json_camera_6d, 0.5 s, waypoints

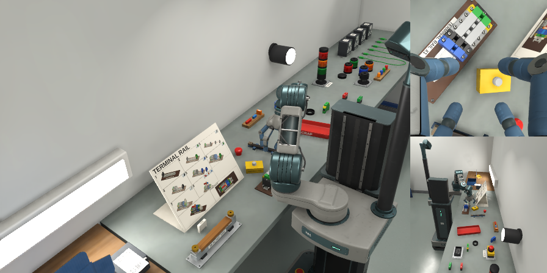R 309 49 1801, -21 94 28, -74 -34 58, 76, tips 0 -47 157, 48 0 157, 0 47 157, -47 0 157. Base. Camera 2015, -9 -82 -56
{"arm": {"position": [0.309, 0.049, 1.801], "rotation": [-0.642, 0.082, -0.762, -0.737, -0.341, 0.584], "gripper": 0.076, "thumb": [0.000, -0.047, 0.157], "index": [0.048, 0.000, 0.157], "middle": [0.000, 0.047, 0.157], "ring": [-0.047, 0.000, 0.157]}, "base": [0.000, 0.000, 0.000]}

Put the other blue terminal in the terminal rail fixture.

{"arm": {"position": [0.206, -0.042, 1.932], "rotation": [-0.709, 0.281, -0.647, -0.681, -0.511, 0.524], "gripper": 0.076, "thumb": [0.000, -0.048, 0.157], "index": [0.048, 0.000, 0.157], "middle": [0.000, 0.048, 0.157], "ring": [-0.047, 0.000, 0.157]}, "base": [0.000, 0.000, 0.000]}
